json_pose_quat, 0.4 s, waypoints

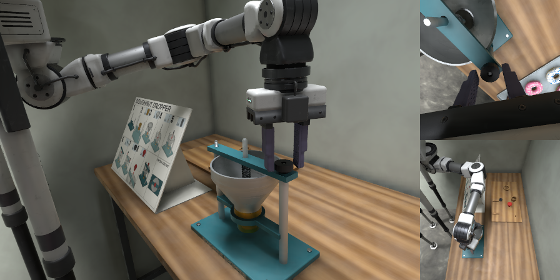R 370 -567 221, -1 1 -100, 73 -68 -1, 40. Base. Camera -11 -739 399, 72 62 -31, 63 -77 -8
{"arm": {"position": [0.370, -0.567, 0.221], "rotation": [0.005, -0.916, -0.401, 0.003], "gripper": 0.040}, "base": [0.000, 0.000, 0.000]}

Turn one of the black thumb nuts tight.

{"arm": {"rotation": [0.005, -0.916, -0.400, 0.002], "gripper": 0.003}}
